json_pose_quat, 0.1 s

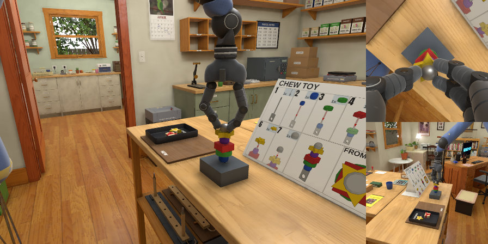R 547 -592 165, 1 0 -100, 26 -97 0, 16, tips 0 -19 176, 15 18 178, -15 20 178. Base. Camera -42 -854 354, 79 54 -28, 56 -83 -2
{"arm": {"position": [0.547, -0.592, 0.165], "rotation": [0.001, 0.991, 0.132, 0.003], "gripper": 0.016, "thumb": [0.000, -0.019, 0.176], "index": [0.015, 0.018, 0.178], "middle": [-0.015, 0.020, 0.178]}, "base": [0.000, 0.000, 0.000]}

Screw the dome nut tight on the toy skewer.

{"arm": {"rotation": [0.002, 0.996, -0.089, 0.002], "gripper": 0.000, "thumb": [0.000, -0.001, 0.168], "index": [0.015, 0.005, 0.173], "middle": [-0.015, 0.005, 0.173]}}
